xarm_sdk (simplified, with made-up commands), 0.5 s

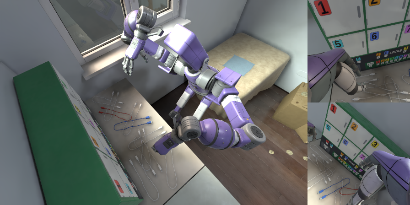R 391 -154 489, 0 0 -100, 100 0 0, 96, tips 15 -12 123, 21 106 124, 4 106 125, -13 107 122. L 570 135 293, -2 -40 -92, -100 4 1, 10, tips 16 -28 124, 16 -63 125, 6 -43 74, -10 -40 65. Base. Camera 705 313 1006, -35 -42 -84, -69 72 -7
right.set_servo_cartesian([390.9, -153.6, 489.3, 179.9, 0.0, 90.0])
right.set_gripper_position(850)
right.move_thumb(14.9, -12.0, 123.1)
right.move_index(21.1, 105.6, 124.2)
right.move_middle(3.9, 106.3, 125.3)
right.move_ring(-12.6, 106.7, 121.6)
left.set_servo_cartesian([570.0, 134.5, 293.2, 179.7, -23.5, -91.9])
left.set_gripper_position(88)
left.move_thumb(15.5, -28.2, 123.8)
left.move_index(15.8, -62.9, 124.6)
left.move_middle(6.1, -43.4, 74.5)
left.move_ring(-9.8, -40.3, 65.4)
base.move(0.0, 0.0, 0.0)

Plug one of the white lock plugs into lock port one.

right.set_servo_cartesian([390.9, -153.6, 489.1, 179.9, 0.0, 89.9])
left.set_servo_cartesian([640.0, 102.5, 195.1, 179.8, -35.2, -92.4])
left.set_gripper_position(98)
left.move_thumb(14.5, -28.2, 124.8)
left.move_index(14.8, -65.9, 125.7)
left.move_middle(6.1, -43.6, 74.0)
left.move_ring(-9.8, -40.3, 66.4)
